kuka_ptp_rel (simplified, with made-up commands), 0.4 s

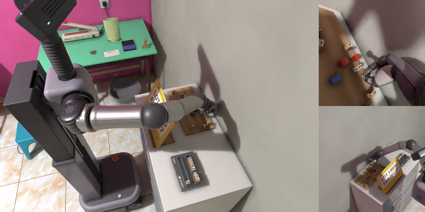R joints 103 24 48 71 95 27 -148, 646 -74 42, 0 0 -100, 94 34 0, 4, tips 13 27 104, 13 50 105, 5 37 59, -8 34 52. Torso joints 813. Base. Camera 264 -672 899, 14 63 -76, 97 -23 -2

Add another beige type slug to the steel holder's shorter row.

PTP_REL {A1 11.50, A2 0.62, A3 -8.47, A4 11.74, A5 -12.60, A6 6.10, A7 33.33}
GRIP(0.0)
SET_middle({middle_x 0.0, middle_y 0.1, middle_z -2.2})
SET_ring({ring_x 0.0, ring_y 0.0, ring_z -1.9})
